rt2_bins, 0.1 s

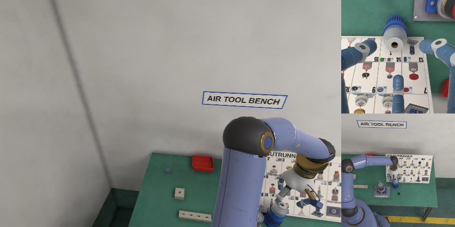R 232 -407 206, 0 -1 -100, 80 60 0, 66, tips 0 -41 147, 35 20 147, -35 21 147. Base. Camera 27 125 789, 83 -25 -51, -28 -96 0

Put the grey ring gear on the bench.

0 128 136 142 128 128 128 136 128 128 128 128 128 128 128 128 128 128 128 128
